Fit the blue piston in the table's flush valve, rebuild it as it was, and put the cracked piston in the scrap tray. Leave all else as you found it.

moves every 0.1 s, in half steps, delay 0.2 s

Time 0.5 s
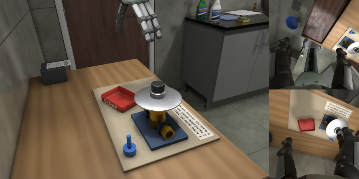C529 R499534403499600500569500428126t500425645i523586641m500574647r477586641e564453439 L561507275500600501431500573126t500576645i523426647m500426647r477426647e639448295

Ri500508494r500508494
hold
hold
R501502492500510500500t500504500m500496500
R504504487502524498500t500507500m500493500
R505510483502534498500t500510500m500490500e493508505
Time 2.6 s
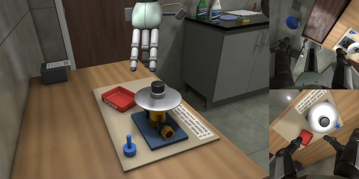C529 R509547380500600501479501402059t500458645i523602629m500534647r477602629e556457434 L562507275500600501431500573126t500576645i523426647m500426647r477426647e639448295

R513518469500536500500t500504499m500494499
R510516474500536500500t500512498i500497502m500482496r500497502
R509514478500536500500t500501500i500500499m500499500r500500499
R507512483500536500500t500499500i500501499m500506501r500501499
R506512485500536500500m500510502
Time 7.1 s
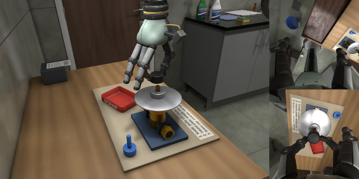C529 R513555373500600500419500442031t500474644i523583644m500523646r477583644e550463433 L562507274500600501431500573126t500576645i523426647m500426647r477426647e639448295

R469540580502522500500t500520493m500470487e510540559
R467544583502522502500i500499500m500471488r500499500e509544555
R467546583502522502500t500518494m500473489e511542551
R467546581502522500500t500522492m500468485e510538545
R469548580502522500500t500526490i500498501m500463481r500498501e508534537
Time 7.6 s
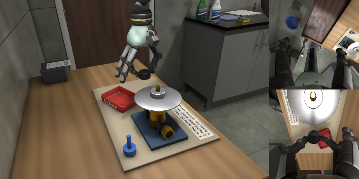C529 R505563395500600499408500461031t500474644i523582644m500523646r477582644e553469445 L561507275500600501431500573126t500576645i523426647m500426647r477426647e639448295

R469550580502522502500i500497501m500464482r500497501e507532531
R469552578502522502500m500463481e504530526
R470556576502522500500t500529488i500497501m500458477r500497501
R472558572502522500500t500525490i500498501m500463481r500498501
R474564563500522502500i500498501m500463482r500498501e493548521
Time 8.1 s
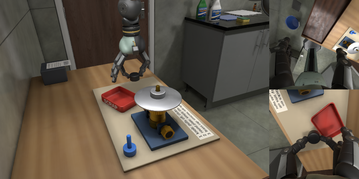C529 R496577419500600500402500481031t500474644i523579645m500523646r477579645e555478453 L562507275500600501431500573126t500576645i523426647m500426647r477426647e639448295

R479564554500522502500m500463481
R486560537502522502500m500463482
R493548517502520500500m500463481
R498532502500512500500m500463482
R499518496t500519494i500499500m500471488r500499500
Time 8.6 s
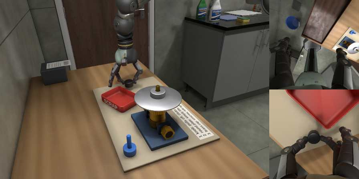C529 R490593436500600500400500502030t500474644i523577646m500523646r477577646e552488457 L561507275500600501431500573126t500576645i523426647m500426647r477426647e639448295

R501512496t500520493
Rt500524491i500501500m500466484r500501500
Rt500528489m500461480
Rt500531486m500457475
Rt500525490m500464483
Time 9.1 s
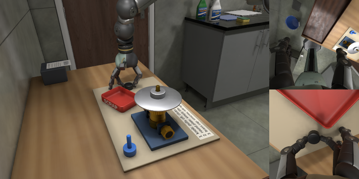C529 R490596436499600500400499507031t500474644i523576646m500522646r477576646e552491458 L562507275500600501431499573126t500576645i523426647m500426647r477426647e639448295

R501506496t500509497m500487496
R499502496t500499500m500500501
Rm500501500
R501502496t500499500
Rm500501500
Rt500498500m500502500
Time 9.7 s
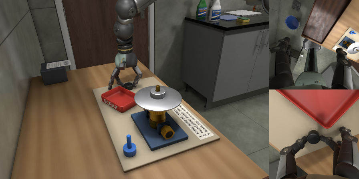C529 R489596437500600500400500507034t500472645i523577646m500524646r477577646e552491458 L561507275500600501431500573126t500576645i523426647m500426647r477426647e639448295

Rt500493500i500508496m500508500r500508496
Rt500496500i500512493m500505500r500512493
R499494496t500495500i500513493m500505500r500513493
R499486496t500494500i500513491m500506500r500513491
R499478496t500496500i500513491r500513491
R501472492i500510492r500510492
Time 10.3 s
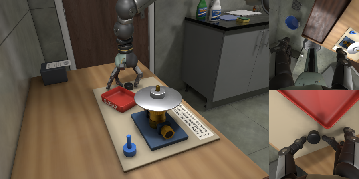C529 R489596436500600500400500507045t500467645i523587640m500530646r477587640e552490458 L561507275500600501431500573126t500576645i523426647m500426647r477426647e639448295

R508460476500490500500i500507494r500507494
R515450459502480500500i500504497m500501501r500504497
R522446436500476500500
R529448418500474500500e502476489
R531452410500474500500e500478486
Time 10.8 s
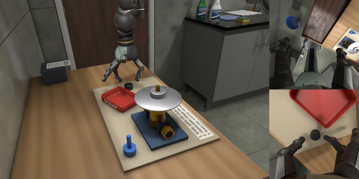C529 R491587432500600500400500499054t500464644i523601630m500535646r477601630e554485457 L561507275500600501431500573126t500576645i523426647m500426647r477426647e639448295

R535456407500476498500e495478481
R535458407500476498500e495462470
R533458405500476500500e496458466
R534458403500476500500e494468466
R534460403498476498500e493474469
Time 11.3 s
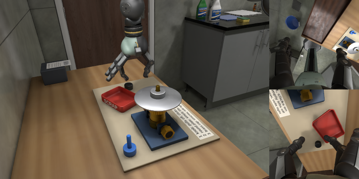C529 R500573409500600500403500476054t500464644i523602629m500536647r477602629e553477452 L561507275500600501431500573126t500576645i523426647m500426647r477426647e639448295

R533460405498476498500
R531462406500476500500
R529466410500476500500
R527470418498476498500
R522478436498474498500e495494481
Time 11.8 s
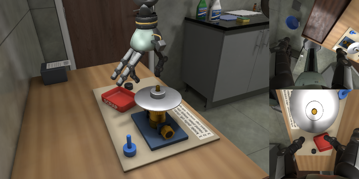C529 R509562384499600501411500454054t500464644i523602629m500536647r477602629e551466438 L561507275500600501431500573126t500576645i523426647m500426647r477426647e639448295

R515488457500478500500e495502495
R508496476500486500500e499506504
Re502506514
hold
hold
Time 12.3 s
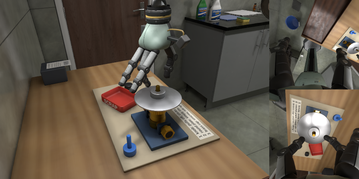C529 R515557369500600500422500437054t500464644i523602629m500536647r477602629e549461429 L561507275500600501431500573126t500576645i523426647m500426647r477426647e639448295

R499518496
R499536496t500501501m500498500
R500544498t500505501m500495500
R500538498t500505500
R500530498t500505500m500494500
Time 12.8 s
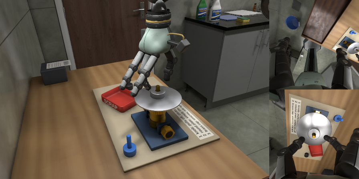C529 R515561369500600500422500437054t500464645i523602629m500536647r477602629e548463429 L562507275500600501431500573126t500576645i523426647m500426647r477426647e639448295

R499520496t500505500m500494500
Rt500505500m500494500
Rt500505500m500494500
Rt500505499m500491498
R499502496t500515495i500497503m500476491r500497503
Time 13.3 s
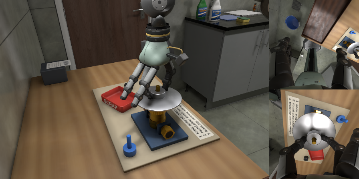C529 R515567370500600500422500437041t500470645i523602629m500529647r477602629e545466428 L561507275500600501431500573126t500576645i523426647m500426647r477426647e639448295

Rt500525491i500494505m500463483r500494505
R499500496t500527489i500494505m500461481r500494505
R499492496t500525491i500494505m500464484r500494505
R499482496t500518495i500494505m500472490r500494505
R499474496t500512497i500494505m500480494r500493505
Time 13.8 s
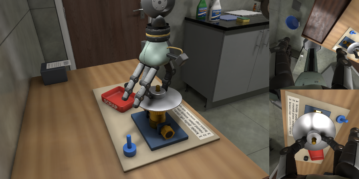C529 R515567370500600500422500437037t500472644i523597634m500527646r477597634e545466428 L561507275500600501431500573126t500576645i523426647m500426647r477426647e639448295

R499466496i500493505r500493505
R499460496500500500500t500515496m500476492r500496503
R500456498500498500500t500518495i500498501m500472490r500496502
R501454516500488500500t500521493m500469487r500499500
R501456540500476500500t500523492m500465485
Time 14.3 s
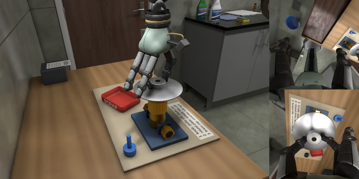C529 R515558370500600500423500437038t500471645i523588641m500527647r477589640e548463429 L561507275500600501431500573126t500576645i523426647m500426647r477426647e639448295

R503478568500470500500t500526490m500462482r500496502e538506569
R503504593502470500500t500527490m500460481r500494503e549504573
R504524599502472500500e549512573
R504532599500470500500r500495502e547522573
R504540595500470500500r500496502
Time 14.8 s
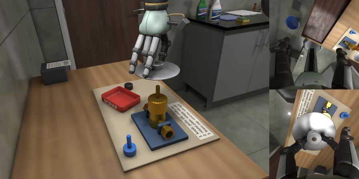C529 R515553388500600500439500421037t500472644i523584643m500527646r477583643e558460441 L562507275500600501431500573126t500576645i523426647m500426647r477426647e639448295

R503548593502470500500
R503556589502470500500
R503564581502470500500
R504578570502470500500
R504588558502470502500
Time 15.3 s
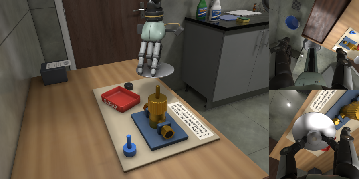C529 R516565414500600499463499407037t500472644i523584643m500527646r477579645e568466457 L562507275500600501431500573126t500576645i523426647m500426647r477426647e639448295

R501592542502472502500
R501592528500472500500
R502578514500470500500
R503560504500472502500
R502536498502484502500
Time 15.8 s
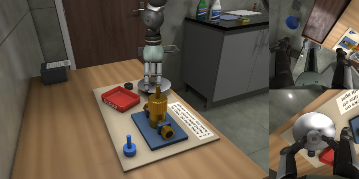C529 R517589428501600499490499400037t500472644i523584643m500527646r477579645e567474461 L561507275500600501431500573126t500576645i523426647m500426647r477426647e639448295

R501518496
R499508494500500500500
hold
hold
hold
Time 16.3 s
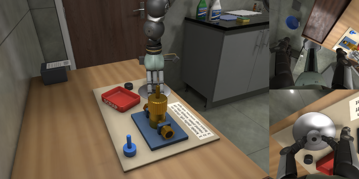C529 R517596428500600500501500400037t500472644i523584643m500527646r477579645e563478461 L562507275500600501431500573126t500576645i523426647m500426647r477426647e639448295

R499504496t500514496i500502499m500478493
R501502496t500499500i500501500m500499500
R501502496m500500501
Rt500499500m500501500
Ri500499500
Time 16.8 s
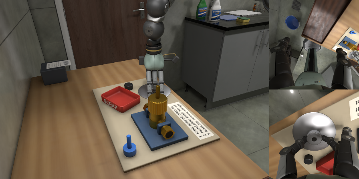C529 R517596428500600500501500400040t500471644i523584643m500528647r477579645e563478461 L561507275500600501431500573126t500576645i523426647m500426647r477426647e639448295

Ri500501500r500502499
R499494496t500496500i500502499m500503499r500504498
R499486496t500491500i500509494m500507499r500512493
R499478496t500488500i500510493m500511499r500515491
R501474494500502500500t500488500i500507495m500511500r500515490
R500464490500514500500i500512491r500512492
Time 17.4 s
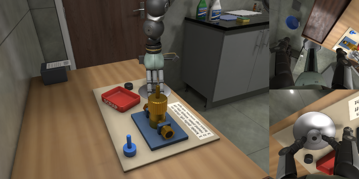C529 R517595428500600500501500400047t500468644i523588641m500532646r477583643e564477461 L561507275500600501431500573126t500576645i523426647m500426647r477426647e639448295

R499454482500528500500r500509493
R498444464502534500500i500506495e509484494
R497442446502536498500i500504496e499488492
R497446434500536498500i500504496
R496450426500534500500i500504496r500501499 L499504496
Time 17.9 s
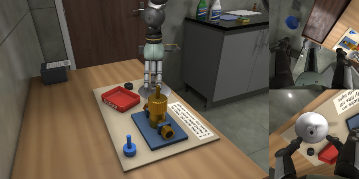C529 R517583424499600500483500401068t500456645i523599633m500542646r477601631e567472461 L562507275500600501431500573126t500576645i523426647m500426647r477426647e639448295

R498456425500534500500i500505495
R497458421500536498500
R497462419500536498500e471496472
R497464419500536500500e481470457
R496464417500534500500e484464452
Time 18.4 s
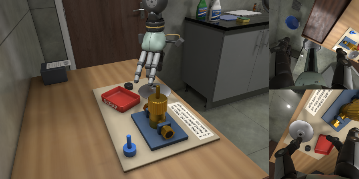C529 R516570406500600500452500412069t500456644i523598633m500542646r477602629e561473456 L561507275500600501431500573126t500576645i523426647m500426647r477426647e639448295

R496464417500534500500
R494466418500536500500
R495470422500536500500
R496478426500536500500
R495486436498536500500
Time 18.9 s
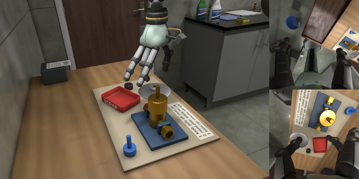C529 R515560384500600500426500432069t500456644i523598633m500542646r477602629e554464441 L562507275500600501431500573126t500576645i523426647m500426647r477426647e639448295

R498498454498534500500e484512490
R499506470500532500500e484520503
R499508484500520500500e489518510
Re499512516
hold
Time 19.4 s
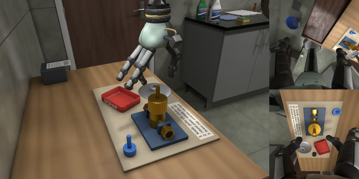C529 R515557370500600500409500460069t500456644i523598633m500542646r477602629e549462430 L561507275500600501431500573126t500576645i523426647m500426647r477426647e639448295

R500500498500500500500
R499504496
R499522496
R499542496
R500554498
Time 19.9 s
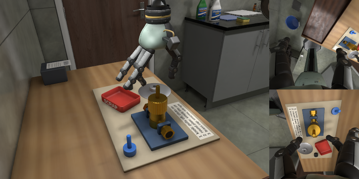C529 R515557370500600500407500463069t500456644i523598633m500542646r477602629e548463430 L562507275500600501431500573126t500576645i523426647m500426647r477426647e639448295

R502560498t500502500m500498500
R501558496t500505500m500495500
R499550496
R499534496t500505500m500495500
R502522498t500505500m500495500
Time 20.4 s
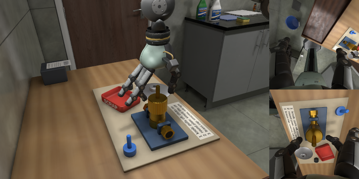C529 R515571370500600500407500462066t500457645i523598633m500541646r477602629e544469429 L561507275500600501431500573126t500576645i523426647m500426647r477426647e639448295

Rt500505500m500495500
R499504496t500505500m500495500
Rt500505500m500500501
Rm500494500
Rt500514498i500502498m500478495r500496504
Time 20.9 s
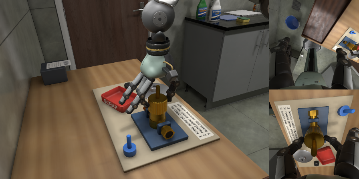C529 R515576370500600500407500462053t500464645i523598633m500535646r477602629e542471428 L561507275500600501431500573126t500576645i523426647m500426647r477426647e639448295

R499502496500498500500t500523494i500499501m500463487r500494505
R499502496500486500500t500527492i500496503m500460484r500494505
R499502496500468500500t500529491i500495504m500459484r500494505
R499502496500440500500i500495504m500460484r500494505
R499500496500416500500i500495504r500493505
R499500496500400500500
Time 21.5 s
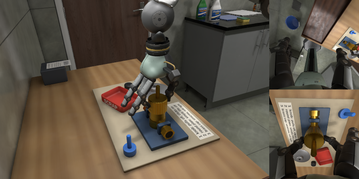C529 R515576369500600500412500452049t500466645i523594636m500532646r477597634e542470428 L561507275500600501431500573126t500576645i523426647m500426647r477426647e639448295

R499502496498390500500
R499500496498388500500r500495503
R499500496498388502500e512482500
R499502496500386502500r500495503
R499502496500390500500
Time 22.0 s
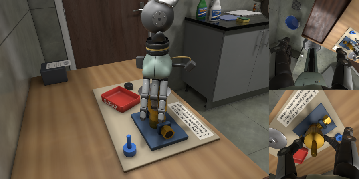C529 R515576370500600500484500401049t500466645i523588641m500532646r477589640e544466425 L561507275500600501431500573126t500576645i523426647m500426647r477426647e639448295

R499502496498388500500
R499502496498388500500r500498501e505504515
R499502496500390500500
R499502496500390500500e499508516
R499502494500390500500r500498501e498512523
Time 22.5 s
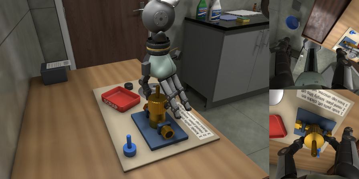C529 R515576370500600500578500438049t500466645i523587641m500532646r477584643e546461422 L562507275500600501431500573126t500576645i523426647m500426647r477426647e639448295

R499502496498390498500
R499502496498390498500e501506516
R499502496500390500500e500506514
R499502494500390500500
R501502496500388500500e501508516
